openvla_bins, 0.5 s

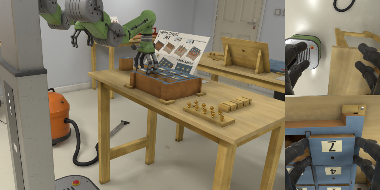R 15 -133 1420, -3 94 33, -62 -28 74, 74, tips 18 -46 146, 18 44 147, -18 45 146, -18 -46 146. L -377 -318 1713, -4 95 32, 75 -19 64, 87, tips 18 51 146, 18 -51 147, -18 -51 147, -18 51 146. Base. Camera 435, 4 -95 -32

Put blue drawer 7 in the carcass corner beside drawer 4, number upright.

131 114 120 128 129 128 145 128 132 128 128 125 128 128 125 128 128 131 128 218 147 116 128 128 128 176 128 128 128 128 128 128 128 128 128 128 128 128 128 128 128
